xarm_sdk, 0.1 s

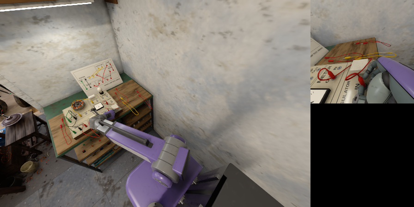R 694 61 919, 76 -6 -65, -18 -98 -12, 4, tips 17 31 104, 18 65 105, 6 36 86, -8 31 78, -18 32 69. Base. Head -42 50. Camera 14 120 1673, 48 -43 -76, -67 -74 0
arm.set_servo_cartesian([694.0, 61.2, 918.6, -169.8, -48.7, -18.1])
arm.set_gripper_position(35)
arm.move_thumb(17.3, 31.3, 103.7)
arm.move_index(18.0, 64.6, 104.8)
arm.move_middle(6.5, 35.6, 85.8)
arm.move_ring(-8.4, 31.0, 77.6)
arm.move_little(-18.1, 32.2, 69.2)
base.move(0.0, 0.0, 0.0)
head.move(-42.0, 49.6)

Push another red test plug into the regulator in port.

arm.set_servo_cartesian([695.3, 59.6, 923.6, -173.9, -48.5, -14.9])
arm.set_gripper_position(37)
arm.move_thumb(17.6, 30.9, 103.7)
arm.move_index(17.9, 64.6, 104.3)
arm.move_middle(6.5, 36.0, 87.0)
arm.move_ring(-8.5, 30.8, 77.3)
arm.move_little(-17.9, 32.6, 70.2)
base.move(-0.1, -0.1, 0.0)
